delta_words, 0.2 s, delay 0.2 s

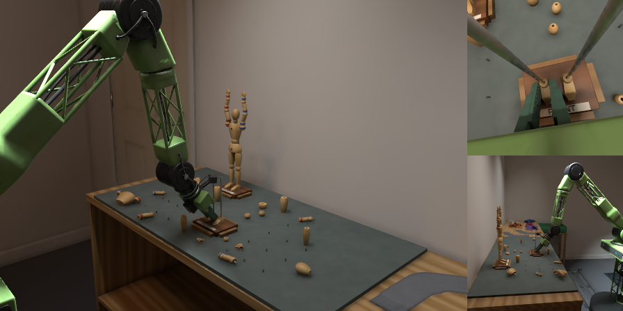R -62 610 1365, 45 79 42, 69 0 -73, 17. Base. Camera 1487, 0 28 96, 100 -1 0

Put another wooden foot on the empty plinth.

R down 1 close 17
